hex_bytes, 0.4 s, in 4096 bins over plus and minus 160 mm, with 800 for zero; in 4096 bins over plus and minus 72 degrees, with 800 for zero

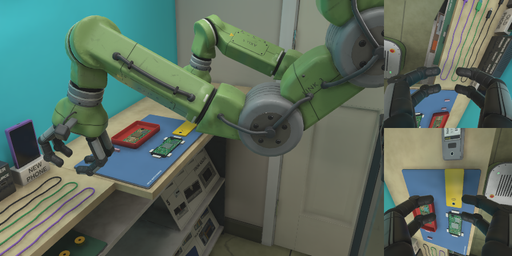R -30 405 969, -30 95 6, 86 30 -41, 47, tips 19 -32 130, 18 31 131, -18 31 131, -18 -31 131. L -241 348 570, -32 95 7, -94 -32 14, 25, tips 18 21 131, 18 -21 131, -18 -20 131, -18 21 131. Camera 1325, -1 43 90, 100 2 0

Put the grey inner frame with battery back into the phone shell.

C767D57E77758717F6A0F800800800800800800800800800800800800802805805800800800CC5800800800800800800800800800800800800
